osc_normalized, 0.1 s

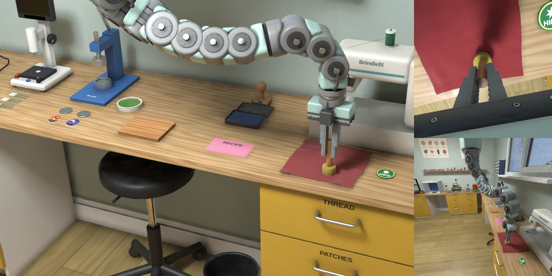R 645 232 68, 0 0 -100, 100 -4 0, 15. Camera 1068 -1290 996, -40 78 -49, 90 43 -5

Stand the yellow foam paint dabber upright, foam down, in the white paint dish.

[0.002, 0.001, 0.038, 0.000, 0.000, 0.000, 0.99]
